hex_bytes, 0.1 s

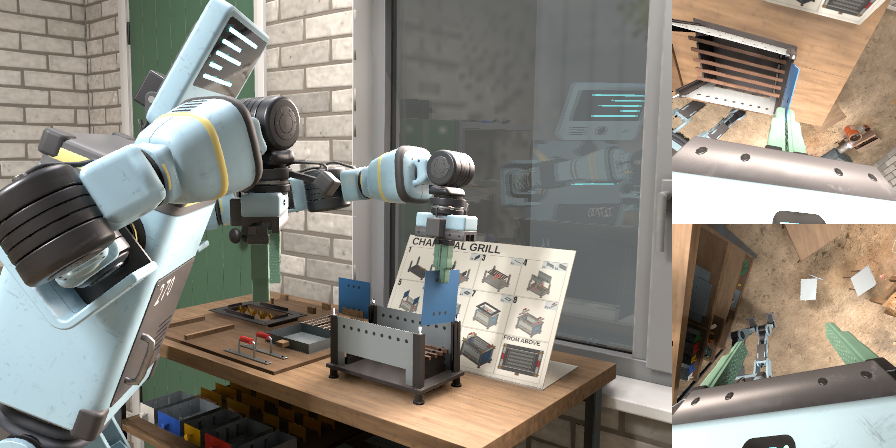R -91 177 882, 1 100 0, -3 0 -100, 110. L 204 248 1292, -8 99 -7, 74 1 -68, 1. Base. Camera 482, 0 11 99, 100 0 0

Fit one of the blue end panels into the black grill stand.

8008008008008008000008127FB81E8047FE7F8FFF800800800
